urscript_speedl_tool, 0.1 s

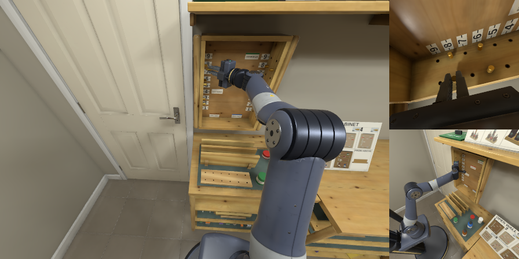R 83 193 685, -65 1 76, 2 100 1, 11. Base. Camera 1563, 0 65 76, 100 0 0

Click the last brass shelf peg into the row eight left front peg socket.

speedl(in_tool([-0.010, -0.010, 0.032, 0.00, 0.00, 0.00]), a=5)
rq_move(254)
set_base([0.000, 0.000, 0.00])
